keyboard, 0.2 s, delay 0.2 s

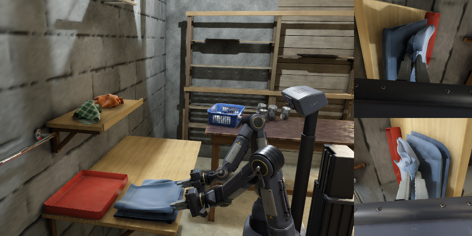R 29 707 1264, -93 34 15, 34 94 -6, 7. L -1 708 1074, -92 34 16, -34 -94 6, 7. Base. Camera 770, 1 27 96, 100 -2 0

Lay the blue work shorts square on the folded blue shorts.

R> d1 x1 L> x2
